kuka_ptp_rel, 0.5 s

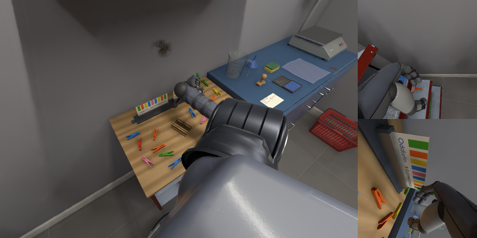R joints -10 39 18 95 -21 -79 8, 337 -692 98, -52 -66 -54, 80 -60 -4, 38, tips 15 20 125, 24 73 125, 6 73 125, -10 40 65, -21 39 59. L joints 53 67 -55 111 49 -71 53, 552 350 211, 0 0 -100, -98 -19 0, 36, tips 15 -21 124, 24 -72 125, 6 -73 125, -10 -40 66, -21 -39 60. Torso joints 809. Base. Head -58 52. Camera 92 -64 664, 33 -53 -79, -85 -53 0

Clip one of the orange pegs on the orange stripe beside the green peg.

R: PTP_REL {A1 -3.38, A2 -5.42, A3 26.58, A4 -2.10, A5 41.31, A6 9.24, A7 -7.45}
R: GRIP(37.7)
L: PTP_REL {A1 0.04, A2 -0.16, A3 -0.03, A4 -0.23, A5 0.00, A6 -0.01, A7 -0.11}
L: GRIP(36.2)
